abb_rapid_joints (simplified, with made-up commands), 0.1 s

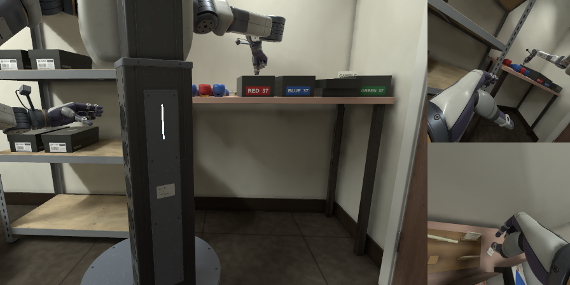R joints 57 88 -48 68 59 -66 44, 467 -786 954, 5 -5 -100, 50 -86 7, 5, tips 15 32 125, 15 61 126, 6 44 75, -10 40 66, -21 39 60. L joints -37 37 -4 115 131 -57 -46, 237 123 764, -30 -93 -23, -87 36 -34, 96, tips 15 12 123, 21 -106 124, 4 -106 125, -13 -107 122, -28 -104 102. Torso joints 602. Base. Camera -727 171 854, 85 -47 -21, -49 -87 0
T_ROB_R: MoveAbsJ [57.3,87.5,-48.1,67.8,59.0,-66.1,43.6], v10, fine, tool0;
T_ROB_R: g_MoveTo 5.3;
T_ROB_R: Set_thumb [14.8,32.2,124.6];
T_ROB_R: Set_index [15.4,61.3,125.5];
T_ROB_R: Set_middle [6.2,43.7,74.7];
T_ROB_R: Set_ring [-9.8,40.1,66.2];
T_ROB_R: Set_little [-21.3,38.9,59.9];
T_ROB_L: MoveAbsJ [-36.9,37.4,-3.8,115.4,130.8,-56.8,-45.8], v10, fine, tool0;
T_ROB_L: g_MoveTo 96.0;
T_ROB_L: Set_thumb [15.0,12.0,123.1];
T_ROB_L: Set_index [21.1,-105.7,124.2];
T_ROB_L: Set_middle [4.0,-106.2,125.3];
T_ROB_L: Set_ring [-12.5,-106.9,121.5];
T_ROB_L: Set_little [-28.1,-104.4,102.2];
Set_torso [601.8];
Set_base [0.0,0.0,0.0];

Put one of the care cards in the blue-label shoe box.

T_ROB_R: MoveAbsJ [57.4,84.1,-47.4,65.2,62.3,-60.5,31.4], v300, fine, tool0;
T_ROB_R: g_MoveTo 5.5;
T_ROB_R: Set_thumb [15.0,32.2,124.7];
T_ROB_R: Set_index [15.2,61.5,125.6];
T_ROB_R: Set_middle [6.2,43.6,74.8];
T_ROB_R: Set_ring [-9.8,40.1,66.3];
T_ROB_R: Set_little [-21.1,38.9,60.0];
